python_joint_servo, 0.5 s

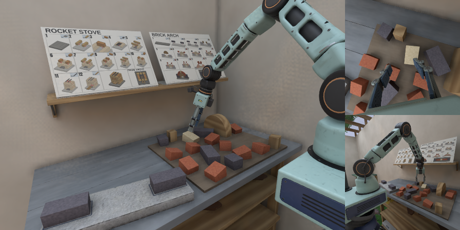R joints 29 43 27 95 -11 30 -35, 632 -45 905, 29 16 -94, 54 -84 2, 73. Torso joints 367. Base. Camera -68 524 1222, 81 -51 -27, -54 -84 -5
arm.servo_j([0.505, 0.755, 0.467, 1.659, -0.196, 0.528, -0.612])
arm.gripper.move(0.073)
torso.move(0.367)
base.move(0.000, 0.000, 0.000)

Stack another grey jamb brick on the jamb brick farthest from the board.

arm.servo_j([0.658, 0.992, 0.539, 1.268, -0.224, 0.788, -0.943])
